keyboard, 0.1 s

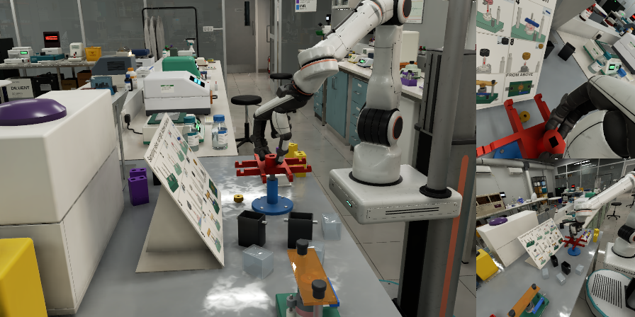R 86 368 1138, 1 100 0, -67 0 74, 31, tips 22 41 176, 33 93 177, 8 92 178, -14 61 80, -31 59 72. Base. Camera 1374, -1 31 95, 100 2 0

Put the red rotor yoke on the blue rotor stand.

> x15
